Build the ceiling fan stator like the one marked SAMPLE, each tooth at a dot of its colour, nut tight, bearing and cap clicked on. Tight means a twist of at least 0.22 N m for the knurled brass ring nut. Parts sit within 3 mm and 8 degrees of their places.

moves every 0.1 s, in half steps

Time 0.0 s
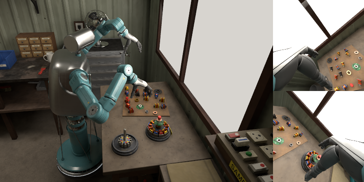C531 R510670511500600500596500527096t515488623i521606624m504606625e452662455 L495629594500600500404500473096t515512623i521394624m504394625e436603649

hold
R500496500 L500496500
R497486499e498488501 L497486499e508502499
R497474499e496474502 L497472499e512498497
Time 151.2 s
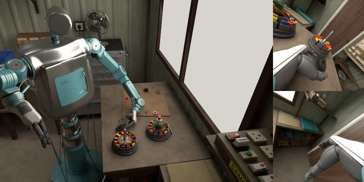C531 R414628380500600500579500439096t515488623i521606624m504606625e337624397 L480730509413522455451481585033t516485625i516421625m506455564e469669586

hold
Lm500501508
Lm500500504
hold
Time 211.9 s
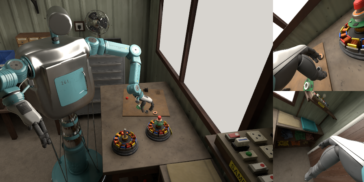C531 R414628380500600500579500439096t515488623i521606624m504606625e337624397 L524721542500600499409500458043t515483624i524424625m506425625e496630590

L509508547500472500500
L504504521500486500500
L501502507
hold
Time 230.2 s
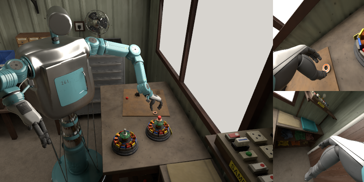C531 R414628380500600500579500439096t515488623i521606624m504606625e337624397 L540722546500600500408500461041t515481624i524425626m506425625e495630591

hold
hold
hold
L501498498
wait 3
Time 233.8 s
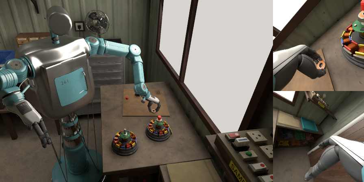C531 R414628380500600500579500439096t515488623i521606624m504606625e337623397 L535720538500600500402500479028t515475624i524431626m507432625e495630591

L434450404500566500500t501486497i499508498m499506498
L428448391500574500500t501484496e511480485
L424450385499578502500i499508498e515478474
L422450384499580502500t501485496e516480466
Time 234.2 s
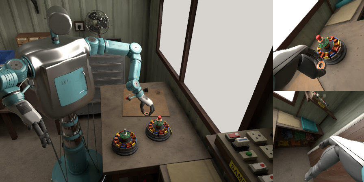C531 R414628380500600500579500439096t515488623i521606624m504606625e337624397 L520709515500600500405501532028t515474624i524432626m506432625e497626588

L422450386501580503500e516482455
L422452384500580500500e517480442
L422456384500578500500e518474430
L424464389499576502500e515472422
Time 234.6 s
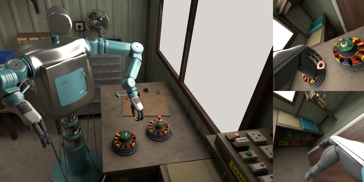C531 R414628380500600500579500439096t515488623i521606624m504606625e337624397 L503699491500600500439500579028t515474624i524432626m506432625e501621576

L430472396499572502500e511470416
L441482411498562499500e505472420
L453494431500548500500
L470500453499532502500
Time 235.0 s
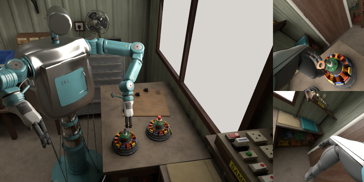C531 R414628380500600500579500439096t515488623i521606624m504606625e337623397 L490695471500600500481500598028t515474624i524432626m506432625e502615559

L481504473499520502500t501488497i499507498
L492502488t501489497m500505498
L497502497498502499500t501490498i499506499m501504499
hold
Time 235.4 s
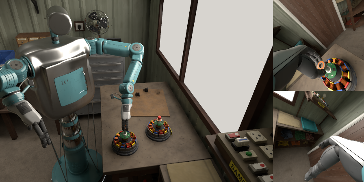C531 R414628380500600500579500439096t515488623i521606624m504606625e337623397 L487696468500600500490500600028t515475624i524432625m506432625e502615554

hold
L502500501
L502502501
L503506503
L501510503
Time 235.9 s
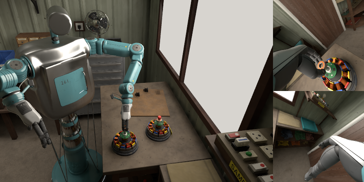C531 R414628380500600500579500439096t515488623i521606624m504606625e337623397 L487697468500600500490500599028t515475624i524431626m507432626e502615555

L502510501
L500510500
L500512500
L498510499
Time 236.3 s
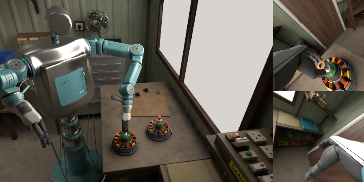C531 R414628380500600500579500439096t515488623i521606624m504606625e337623397 L487699468500600499490501599028t515475624i524431626m507432626e502617555

hold
hold
hold
L499502502t501482495i499510497m499508497
L500506500t503472490i498515495m499513494
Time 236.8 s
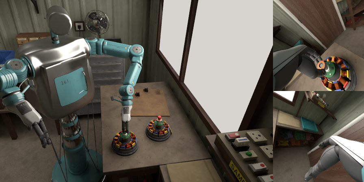C531 R414628380500600500579500439096t515488623i521606624m504606625e337623397 L487700468500600499490501599027t515474624i524432626m506432625e502618555

L500510500t503469489i498517495m499515494
L500512500t503468488i497517495
L500512500
L500512500
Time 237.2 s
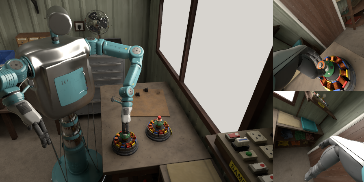C531 R414628380500600500579500439096t515488623i521606624m504606625e337623397 L487703468500600500490500599026t515473624i523432625m506433625e501619554

L500512500i498518494
L500512500
L499510502
L499510502501500498500
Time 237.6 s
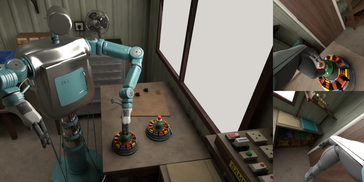C531 R414628380500600500579500439096t515488623i521606624m504606625e337623397 L487705468500600499490501599026t515473624i524432625m506433625e501621554

L500512500
L500512500t504467487i497519494m500516494
L500512500m500515494
L499516502t505465485m499516493
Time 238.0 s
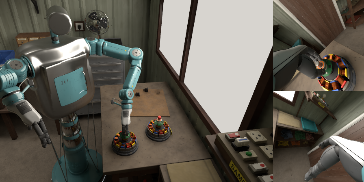C531 R413627380500600500579500439096t515488623i521606624m504606625e337623397 L487706468501600499490501599026t515474624i524432625m506433625e501623554

L499518502t505461482i497522492m499518492
L501524503t506457479i497524491m499520491
L501526503
L501526503i498523492
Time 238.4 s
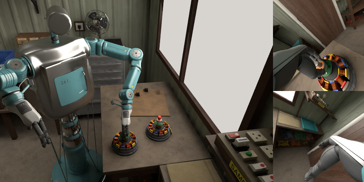C531 R413627381500600500579500439096t515488623i521606624m504606625e337623397 L487707468501600499490501599025t514474624i523433625m506434624e501624554

L502500501502500501500
hold
hold
hold
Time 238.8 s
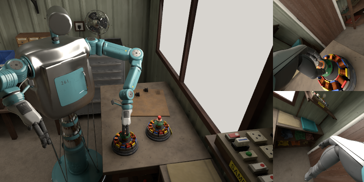C531 R414628380500600500579500439096t515488623i521606624m504606625e337623397 L488707468501600499490501599025t515473624i526433625m505434624e501623554

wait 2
L497498501t505459481i495521492m500517492
L497496503t504466486i496518494m500514494
L497496501t503470489i497516495m500512495
Lt503474491i497514496m500511496
Lt502476492i497513496m500510496
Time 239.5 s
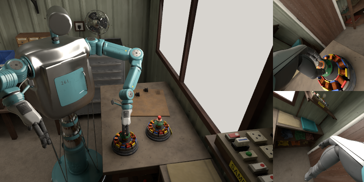C531 R414628380500600500579500439096t515488623i521606624m504606625e337623397 L487707468501600499490501599026t515474624i524432625m505433624e501623554

Lt502478493i498513497m500510497
Lt502484496i499509498m500507498
L499498502t501494499i500503499m500503499
Lt500501500i499500500m500500499
L499486502i500499500m500499500
L498468504t500501500i500498500m500499500
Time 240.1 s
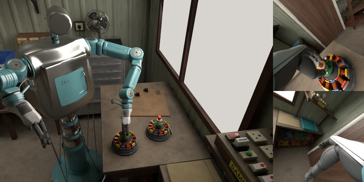C531 R414628380500600500579500439096t515488623i521606624m504606625e337623397 L487705468501600499490501599030t514475624i524430626m505431625e501622554

L495450511500508500500t500502500i500498500m500499500
L491446522500516500500t500507500i500495500m500494500
L482466544502532501500i500495500m500493500
L476490564502546501500t501505500i500497500m501496500
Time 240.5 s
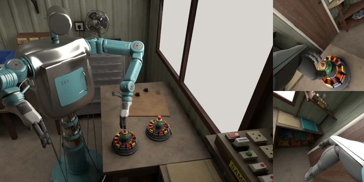C531 R414628380500600500579500439096t515488623i521606624m504606625e337623397 L484696475501600500507500600041t514481624i524425626m506425625e503613559

L476502568500548500500t501502500e501458529
L478508564500546500500e500462522
L481510561502544501500e499486528
L482512564502546501500e499526556
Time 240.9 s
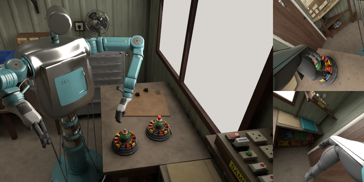C531 R414628380500600500579500439096t515488623i521606624m504606625e337623397 L480697489501600500540500592042t515482624i524425626m506425625e503606565

L479518578502554501500e493562579
L478520590500564500500e486568581
L478522601499574502500
L480526613500582500500
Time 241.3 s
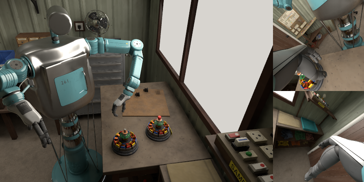C531 R414628380500600500579500439096t515488623i521606624m504606625e337623397 L475702509500600499578500562042t515482624i524425626m506425625e500618582

L484528619500586500500
L489530621502586501500
L495530623503588499500e493500523
L501530624501588498500e493494521
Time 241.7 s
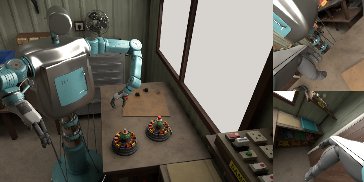C531 R414628380500600500579500439096t515488623i521606624m504606625e337623397 L473708535500600499600500504042t515482624i524425626m506425625e498620590

L508528622501588498500
L512530624503588499500
L516530623503588499500
L521530623503588499500e479508541
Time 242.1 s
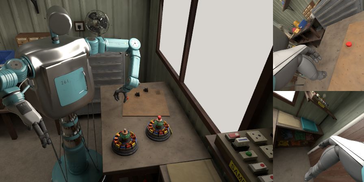C531 R414628380500600500579500439096t515488623i521606624m504606625e337623397 L475714561499600499583500444042t515482624i524425626m506425625e495620597

L527530624502588496500e471512551
L532530621502586496500
L531528608501578498500
L530526590501564498500
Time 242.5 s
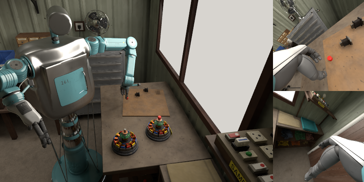C531 R414628380500600500579500439096t515488623i521606624m504606625e337623397 L481720585499600499538500407042t515482624i524425626m506425625e488621608

L525520566502548496500
L517514542502532496500
L511508522501518498500
hold
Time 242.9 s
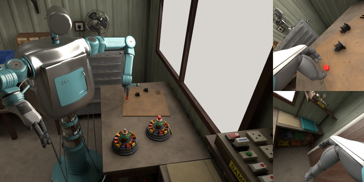C531 R414628380500600500579500439096t515488623i521606624m504606625e337623397 L484722593500600500518500402042t515482624i524425626m506425625e485620612

hold
hold
L503518499t500496500i500504499m500503500
L503536499t500495500i500506499m500504500
L503540499t500495500i500505500m500504500
